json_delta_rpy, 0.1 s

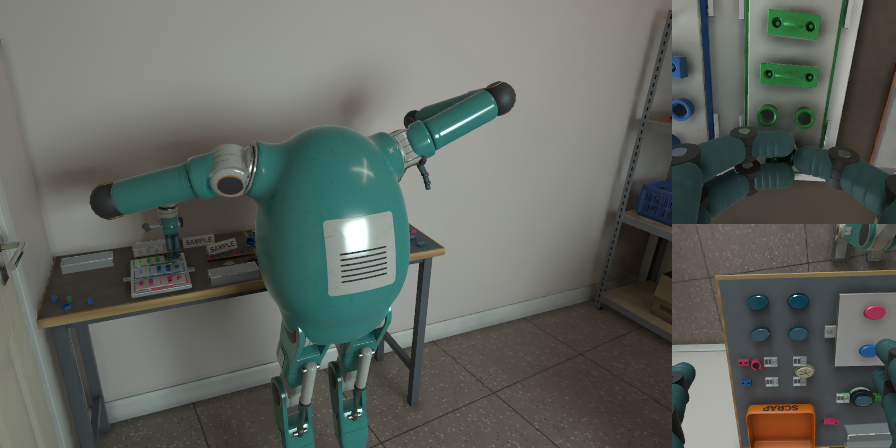R 252 -423 219, 0 -1 -100, 0 100 -1, 126, tips 0 -75 146, 12 74 147, -12 74 147. L 427 373 24, 2 0 -100, 100 0 2, 0, tips 0 15 129, 12 -2 128, -12 0 128. Base. Camera -1088 455 722, 85 -38 -38, -40 -92 1

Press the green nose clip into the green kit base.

{"left": {"position": {"x": -9.9, "y": 17.0, "z": 4.4}, "rotation": {"roll": 0.3, "pitch": -0.1, "yaw": 3.3}, "grip": 0.10, "thumb": {"thumb_x": 0.0, "thumb_y": 4.8, "thumb_z": 1.7}, "index": {"index_x": 0.0, "index_y": -7.0, "index_z": 1.1}, "middle": {"middle_x": 0.0, "middle_y": -7.6, "middle_z": 1.0}}, "base": {"forward": 0.0, "left": -0.2, "turn_left": -0.1}}
